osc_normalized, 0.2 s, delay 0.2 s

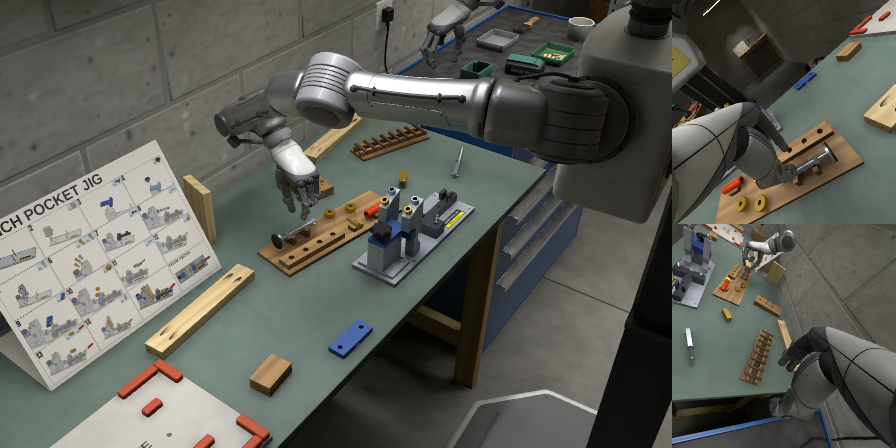R 609 -457 1057, 0 0 -100, 57 82 0, 51, tips 13 17 134, 25 85 136, 7 85 135, -11 44 71. L 627 189 938, -6 1 -100, 98 -21 -6, 12, tips 15 -31 134, 17 -70 135, 7 -47 80, -11 -44 71. Base. Camera -129 1173 1806, 45 -67 -59, -83 -55 0

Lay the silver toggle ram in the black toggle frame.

[0.000, 0.000, 0.000, 0.000, 0.000, 0.000, 0.01, 0.000, 0.000, 0.000, 0.000, 0.000, 0.000, 0.000, 0.000, 0.000, 0.000, 0.000, 0.000, 0.016, 0.049, -0.009, 0.000, 0.000, 0.000, 0.86, 0.002, -0.025, 0.001, 0.000, 0.017, -0.005, 0.000, 0.000, 0.000, 0.000, 0.000, 0.000, 0.000, 0.000, 0.000]
